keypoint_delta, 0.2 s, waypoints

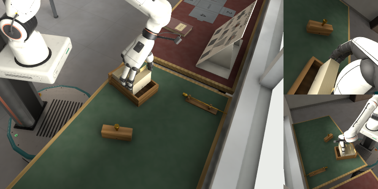R 34 688 639, 6 99 9, -69 10 -71, 118, tips 21 -3 177, 33 136 178, 9 136 178, -15 61 79, -31 60 72. Base. Camera 1567, 5 79 61, 100 -7 0

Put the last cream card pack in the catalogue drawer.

R508514510479511479499493500t501527502i499487501m500489500r500501500l501499501 B500500500
